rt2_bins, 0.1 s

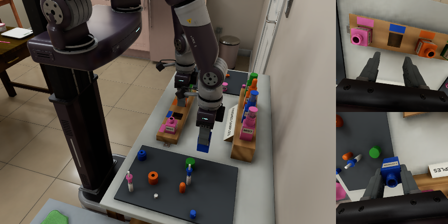R 482 -224 116, 0 -1 -100, 1 100 -1, 37. L 370 -46 113, 0 0 -100, 0 100 0, 50. Base. Camera 524 -780 646, -22 75 -62, 96 28 1

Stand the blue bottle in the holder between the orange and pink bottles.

0 115 145 129 128 128 127 163 134 148 125 127 128 128 119 128 128 128
